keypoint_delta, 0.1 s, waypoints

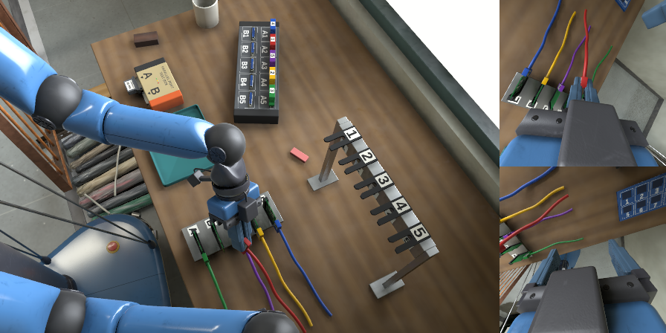R 20 785 41, 0 100 0, 29 0 -96, 94. L -26 821 249, 12 85 -52, -68 -31 -67, 9. Base. Camera 966, -1 89 45, 100 1 0

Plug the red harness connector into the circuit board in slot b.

R500500500 L465565467523513525520496505 B500500500
